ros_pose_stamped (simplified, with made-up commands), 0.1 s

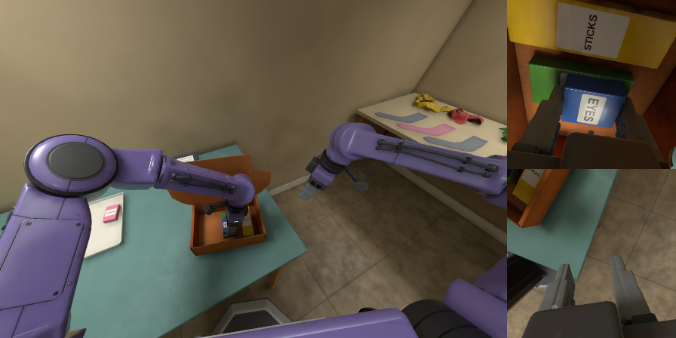R 426 -217 202, 6 25 -97, 76 -64 -11, 40. L 425 46 38, -2 26 -97, -100 -8 0, 54. Base. Camera 130 -10 638, 68 -8 -72, -12 -99 0
right_pose: {position: {x: 0.4262, y: -0.2169, z: 0.2021}, orientation: {x: -0.901, y: -0.414, z: -0.081, w: 0.100}}
right_gripper: {position: 0.0397}
left_pose: {position: {x: 0.4250, y: 0.0458, z: 0.0380}, orientation: {x: -0.727, y: 0.674, z: 0.098, w: 0.088}}
left_gripper: {position: 0.0537}
base: {forward: 0.0000, left: 0.0000, turn_left: 0.000}

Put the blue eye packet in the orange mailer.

right_pose: {position: {x: 0.4261, y: -0.2170, z: 0.2021}, orientation: {x: -0.901, y: -0.414, z: -0.081, w: 0.100}}
left_pose: {position: {x: 0.4250, y: 0.0457, z: 0.0377}, orientation: {x: -0.727, y: 0.673, z: 0.098, w: 0.089}}
left_gripper: {position: 0.0637}
base: {forward: 0.0001, left: 0.0000, turn_left: 0.000}
